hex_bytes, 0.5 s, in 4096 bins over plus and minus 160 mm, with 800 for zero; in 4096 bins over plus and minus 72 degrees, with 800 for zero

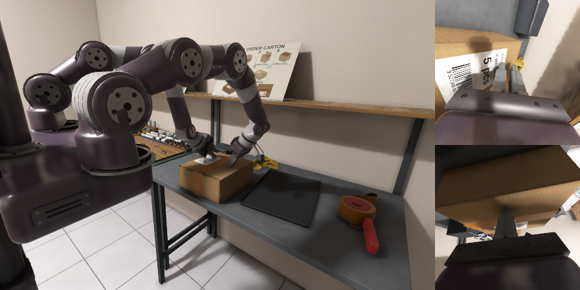R 61 334 800, -42 85 33, -62 -1 -78, 0. L -10 329 913, 49 60 63, 37 -80 47, 12. Base. Camera 456, 1 30 95, 100 -2 0

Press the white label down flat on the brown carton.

808801813800800800FFF8017B87E2800800800DE7800800800
